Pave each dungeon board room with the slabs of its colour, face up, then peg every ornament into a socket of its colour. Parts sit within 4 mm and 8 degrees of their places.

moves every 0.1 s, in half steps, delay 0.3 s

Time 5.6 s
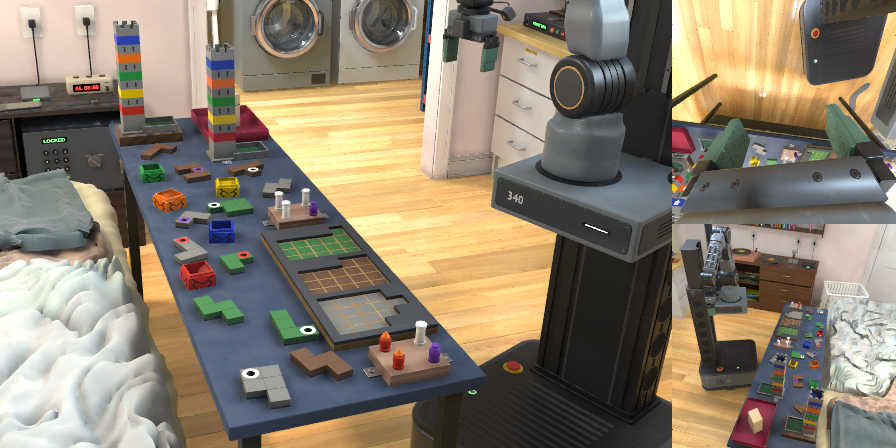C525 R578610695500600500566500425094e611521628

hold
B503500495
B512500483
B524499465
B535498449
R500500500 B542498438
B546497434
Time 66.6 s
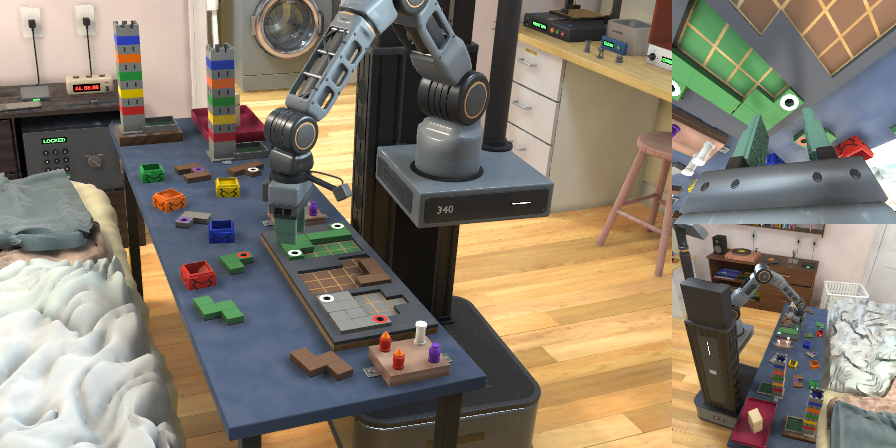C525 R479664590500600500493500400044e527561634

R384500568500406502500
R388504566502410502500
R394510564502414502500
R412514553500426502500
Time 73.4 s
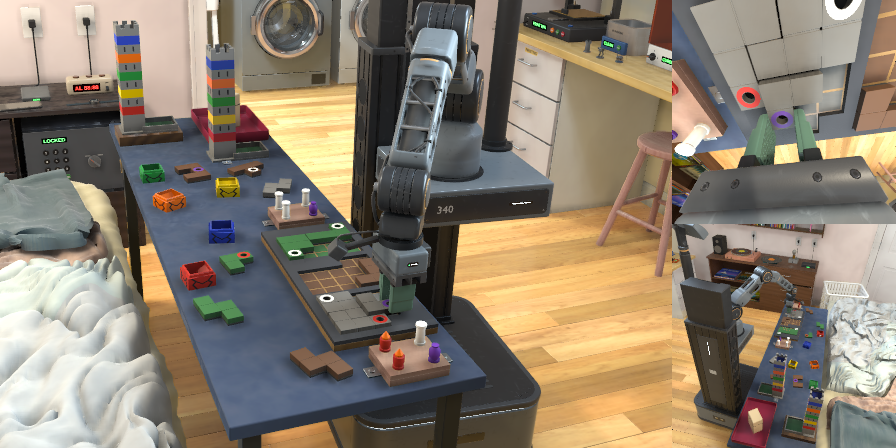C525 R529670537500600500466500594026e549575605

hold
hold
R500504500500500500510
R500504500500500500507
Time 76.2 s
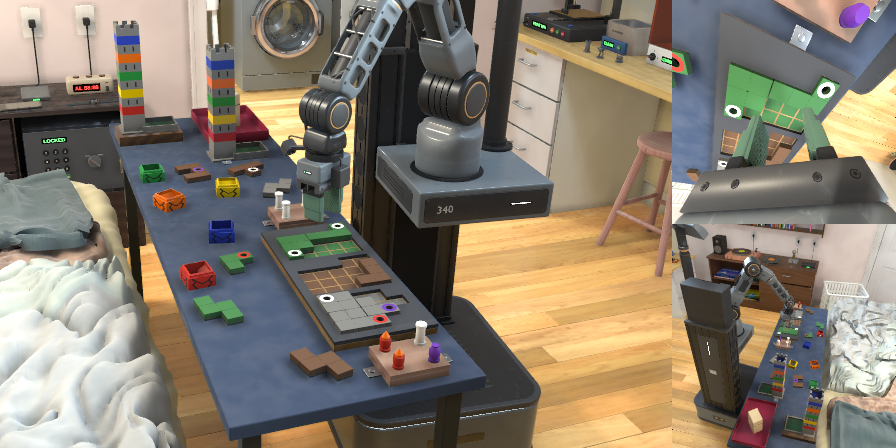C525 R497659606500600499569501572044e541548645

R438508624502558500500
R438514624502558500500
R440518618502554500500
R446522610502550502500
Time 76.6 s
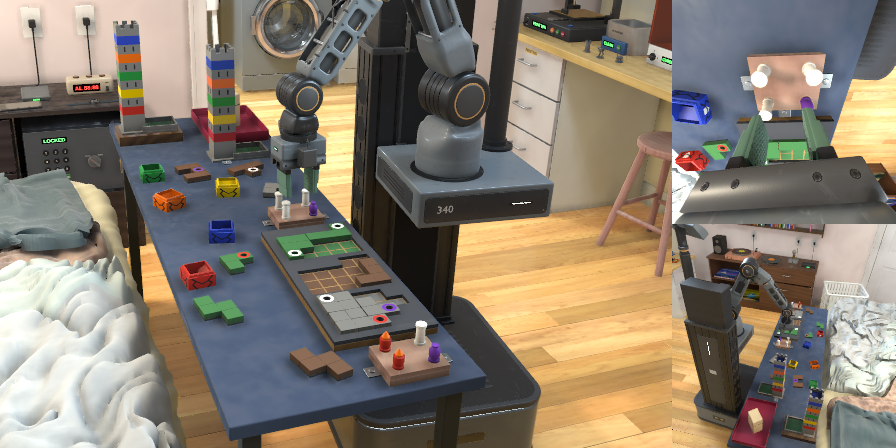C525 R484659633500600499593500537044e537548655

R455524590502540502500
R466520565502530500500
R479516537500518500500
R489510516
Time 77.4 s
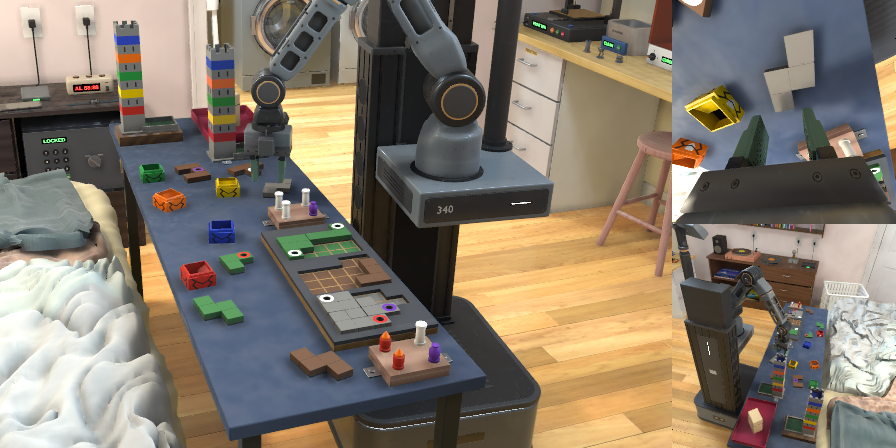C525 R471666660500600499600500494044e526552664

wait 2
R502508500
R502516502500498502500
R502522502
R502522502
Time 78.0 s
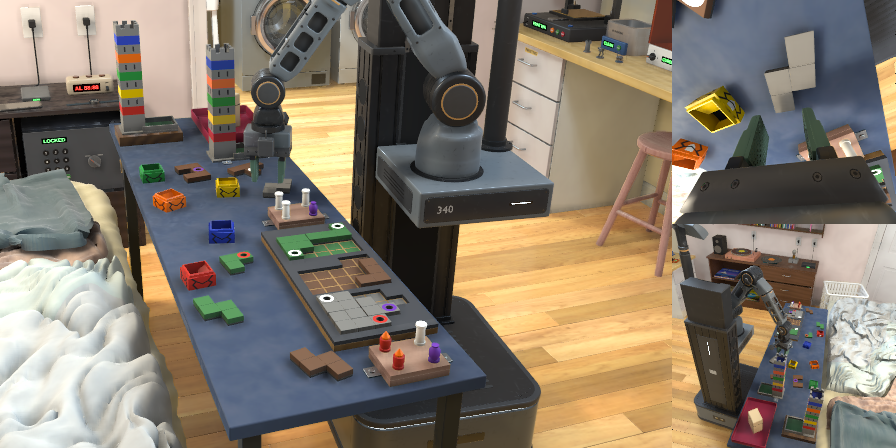C525 R471666660500600500600500494044e525552664

R502524500
R500522500500500500472
R500518500
R500512500
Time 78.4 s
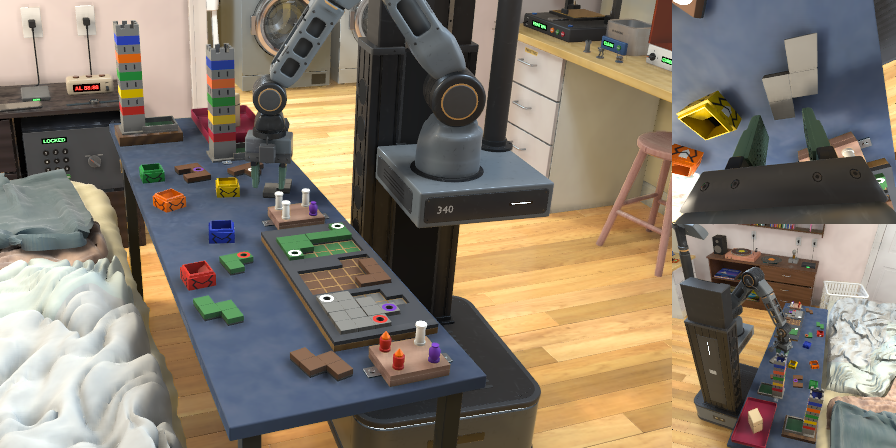C525 R471671661499600500600501495044e522554664

R500508500
hold
hold
hold
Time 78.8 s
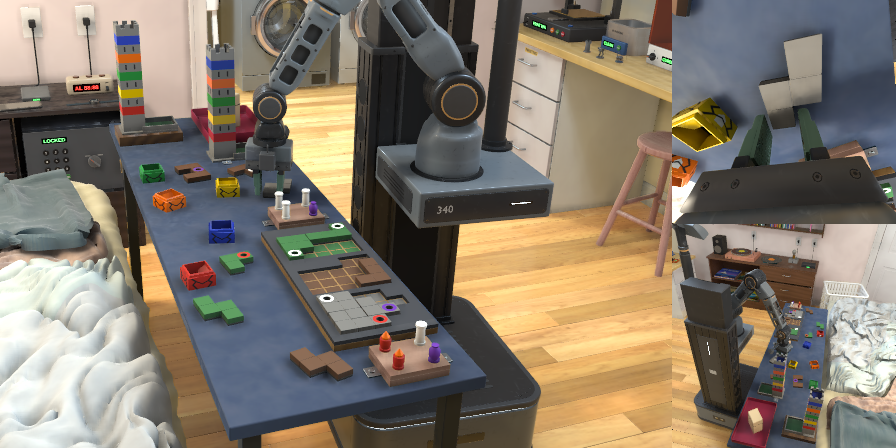C525 R471674661499600500600501495027e520556664

R500486498500500500490
R502468496500498500500
R509440484500492500500
R519422465500482498500
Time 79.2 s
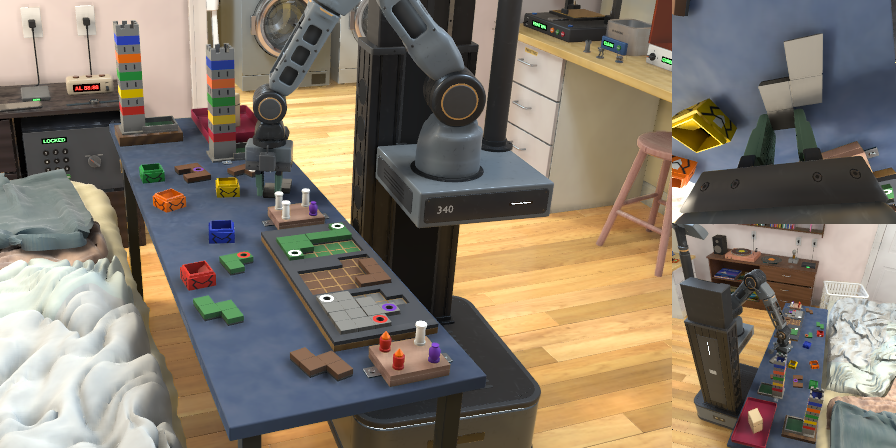C525 R471674661499600500600501495026e521555664

R534428439500470498500
R545450416500460500500
R557474398500450500500
R562492386500444498500
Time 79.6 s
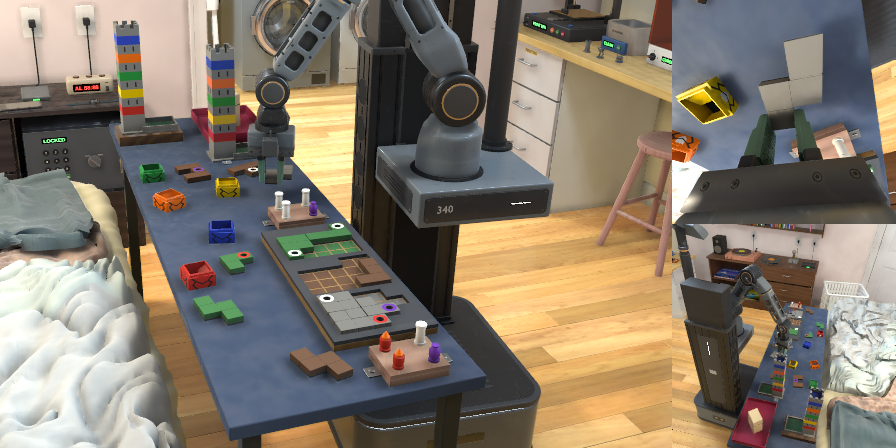C525 R474661655499600500600501504026e533548662

R564500382500440498500
R566502380498440500500
R566500380498440500500
R566500380498440498500
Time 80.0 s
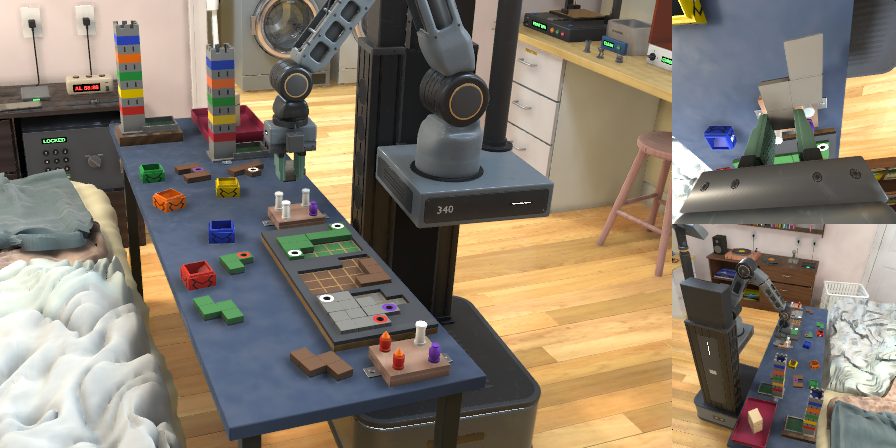C525 R486656633499600501592500540026e541546655

R566502380500440498500
R566504380500442500500
R566508380498442500500
R566514380498440498500
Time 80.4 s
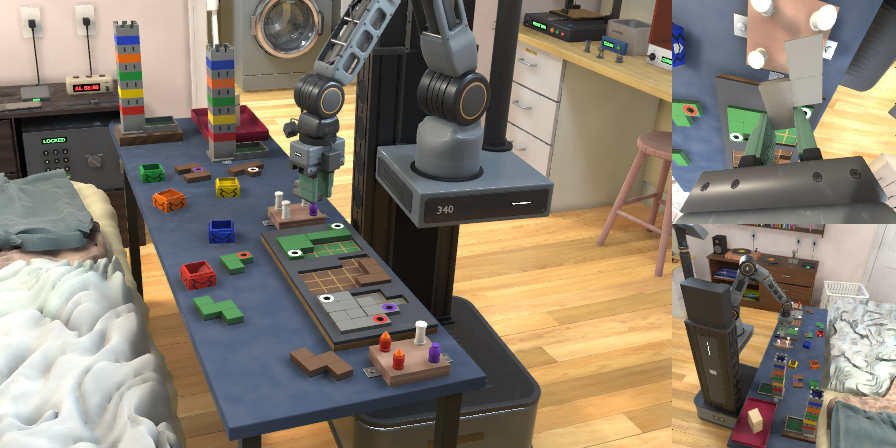C525 R500656608500600500565500576026e545547646

R566520380500440498500
R566524380500440500500
R566526380498440500500
R564528384498442500500
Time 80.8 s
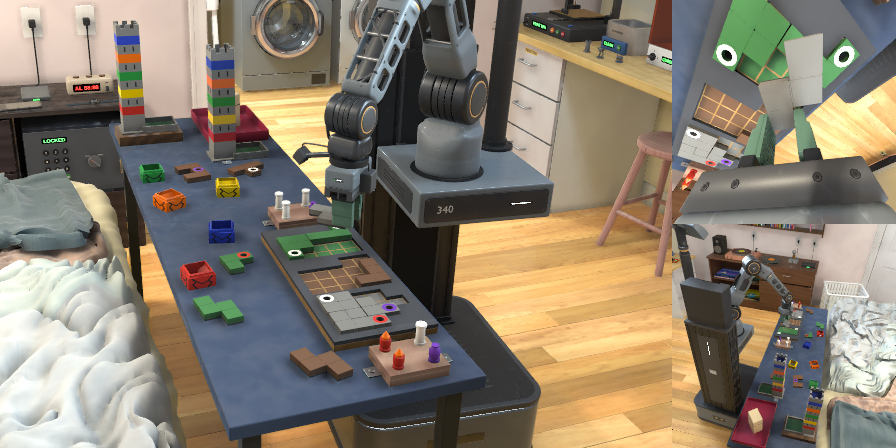C525 R514658583500600500527500596026e547552633

R557528398498450500500
R547524414498458498500
R530518441500470498500
R519512461500482500500
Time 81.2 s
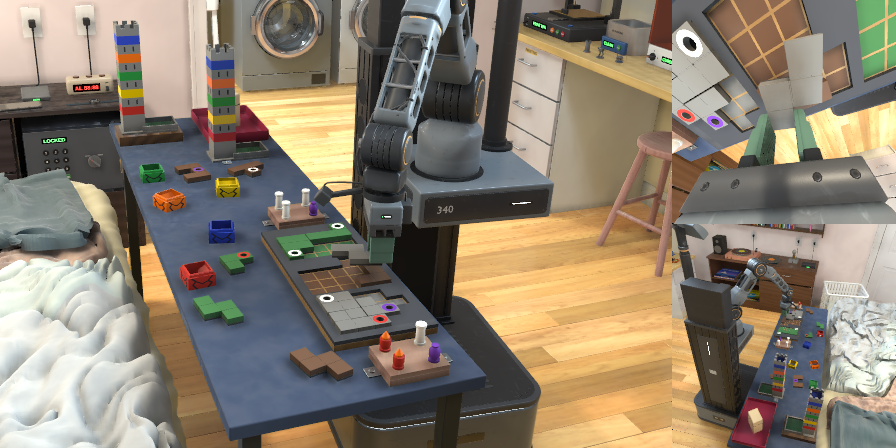C525 R527663558499600500485500599026e550561618

R509506482
R502502494498498500500
hold
hold
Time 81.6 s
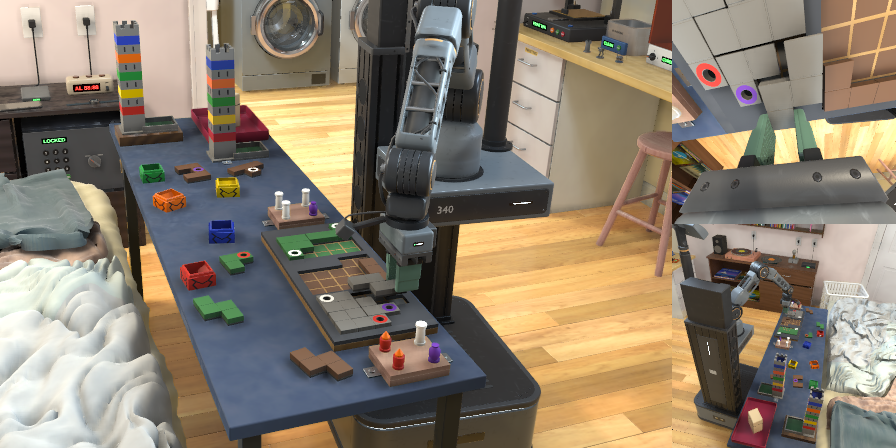C525 R533666547500600500466500594026e552566612

hold
R500504500
R500510500
R500514500
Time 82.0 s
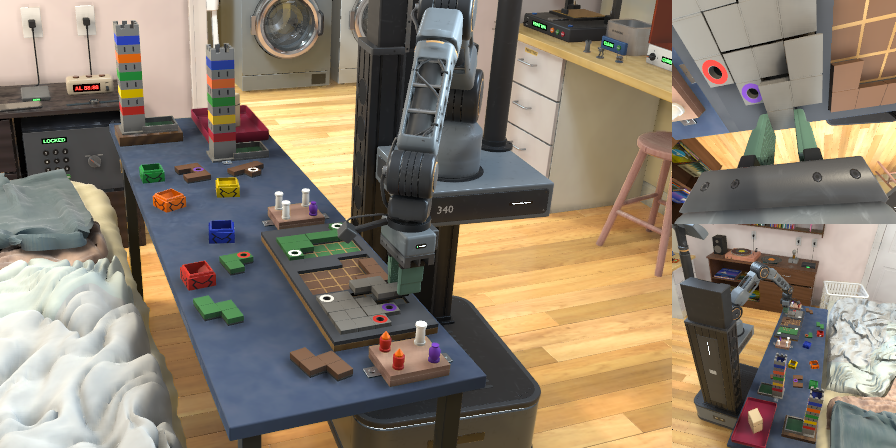C525 R533667546500600499466501594026e552566612

R500514500
R500514500
R500514500
R500510500
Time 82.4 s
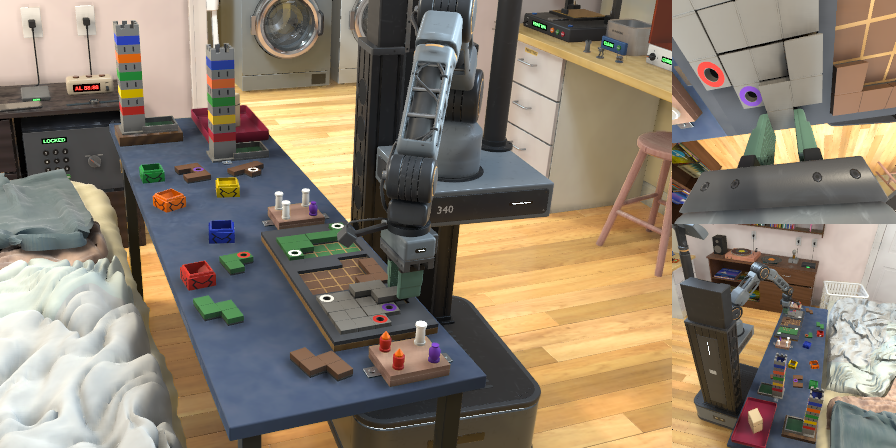C525 R533669546500600499466500594026e551567611

R500508500
hold
hold
hold
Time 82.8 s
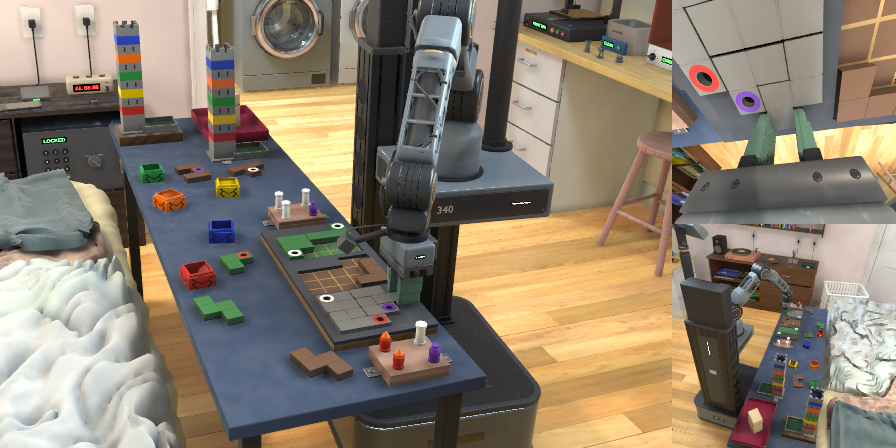C525 R533671546500600499466501594026e551568610

R500502500500500500510
R500502500500500500507
hold
hold
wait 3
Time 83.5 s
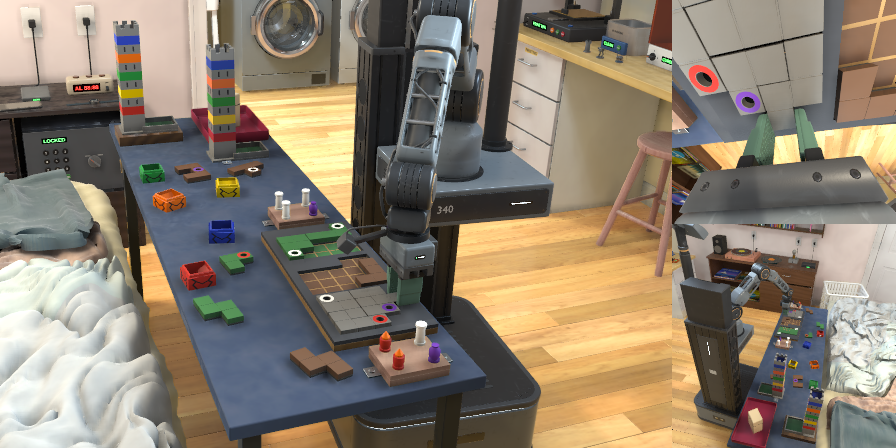C525 R533672546500600499466501594033e551569610

hold
R500486500
R498468502
R494448512500506500500
R487440524500512500539
R475452545500524500500
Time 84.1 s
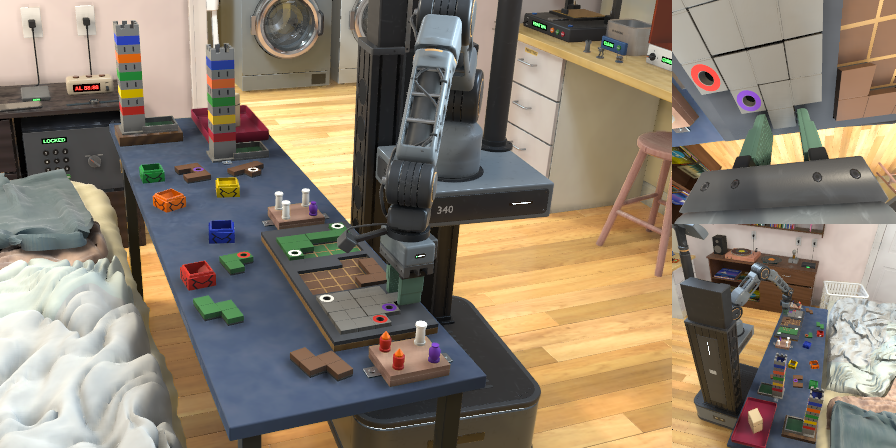C525 R533668546500600499466501594033e551567611

R464476567500536500500
R451492590500550500500
R442498608500558500500
R438500616502562500500
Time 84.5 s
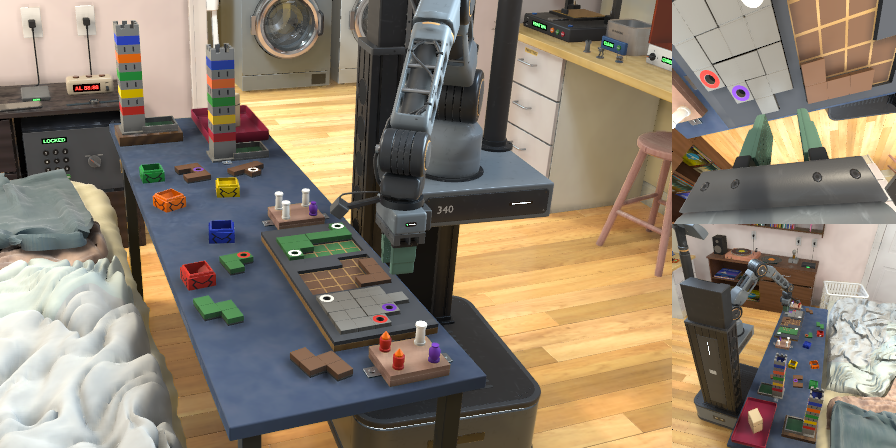C525 R528659556500600499483501598033e551559620

R438500616502564500500
R438500616500564500500
R438500618500564500500
R436500620502564500500
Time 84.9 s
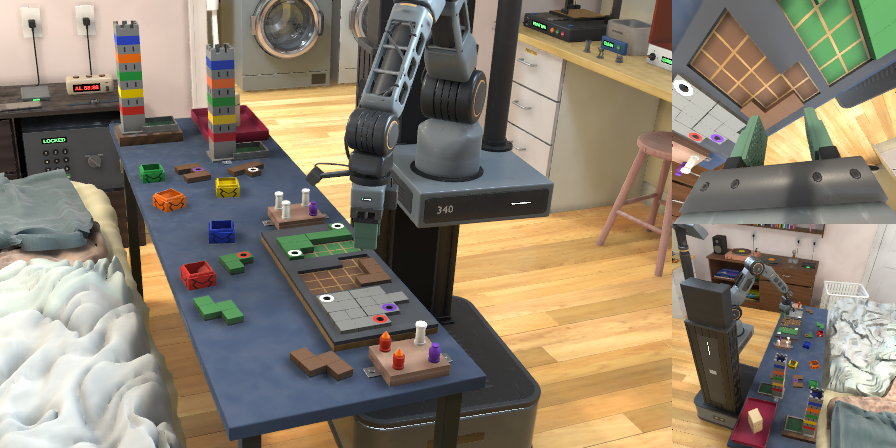C525 R516659580500600499527501596056e547551633

R436500618502564500500
R436500618502564500500
R436500618502564502500
R436500618502562502500
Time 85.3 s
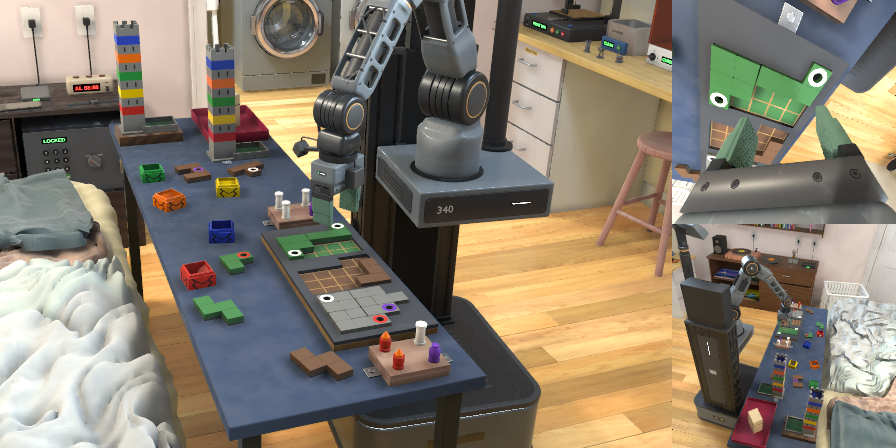C525 R502659605500600499568501573072e544547645

R436500618502562500500
R434500618502564500500
R434504618502564500500
R434510618502564500500
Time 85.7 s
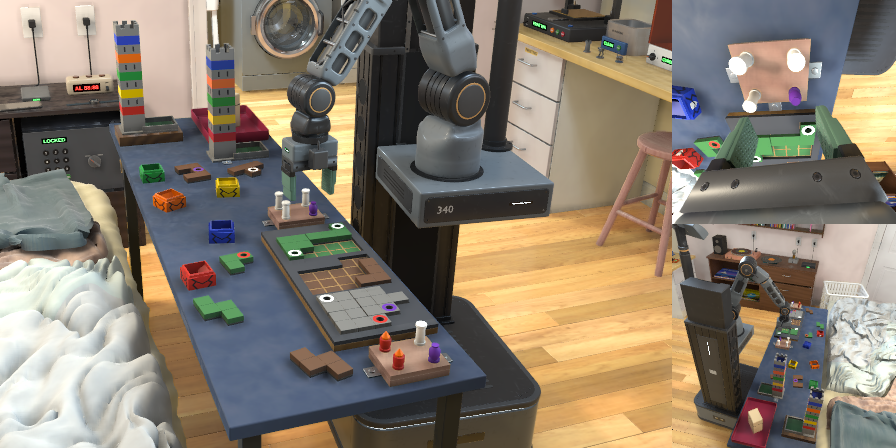C525 R489659630500600499594501534072e541546655

R434516618502564500500
R436522618502564502500
R436524618502564502500
R434524618500564500500
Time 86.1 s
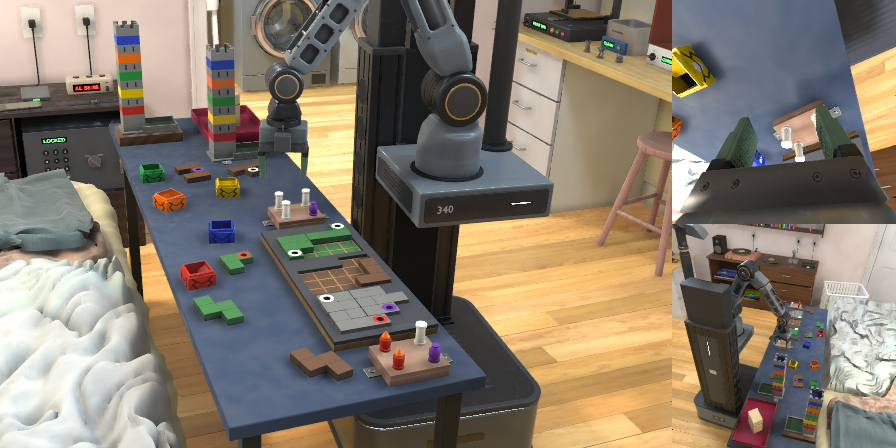C525 R476661655500600499599500487072e533549663

R436526616500562500500
R445526602502554500500
R455524584502544500500
R466518557502530502500
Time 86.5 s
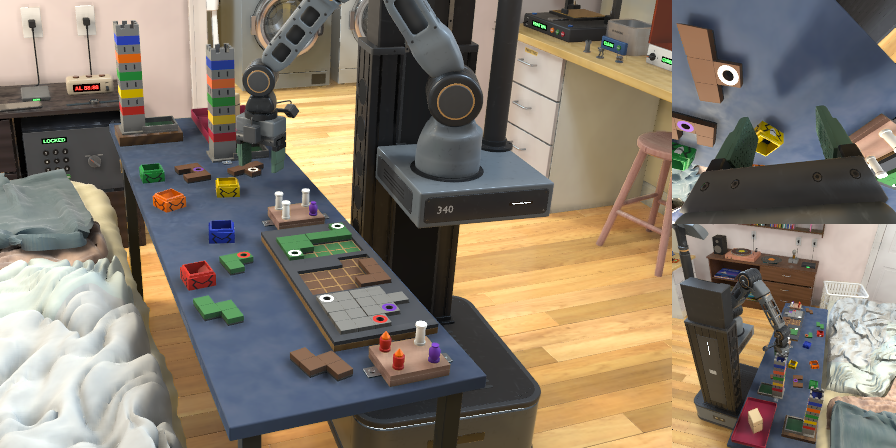C525 R463666680500600499583500444072e521555673

R479512535502518502500
R491504516
R496502504500502500500
R498500500
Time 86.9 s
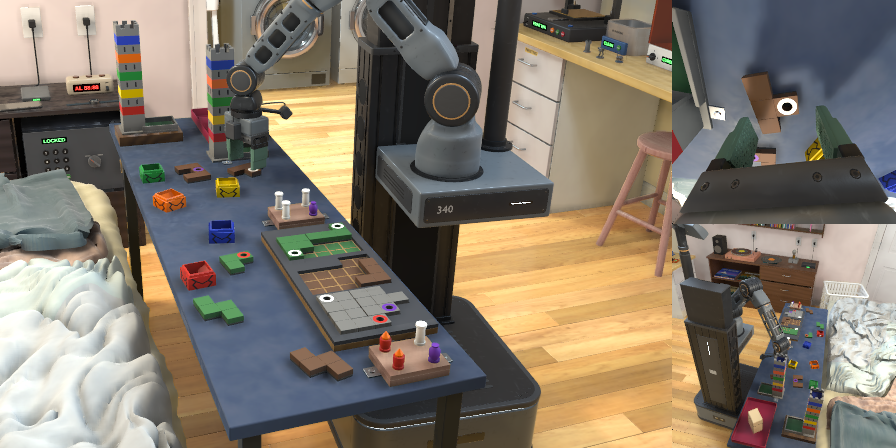C525 R456669693499600500567500425072e515561679

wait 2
R502506500
R502512500
R502518500
R500518500500500500472
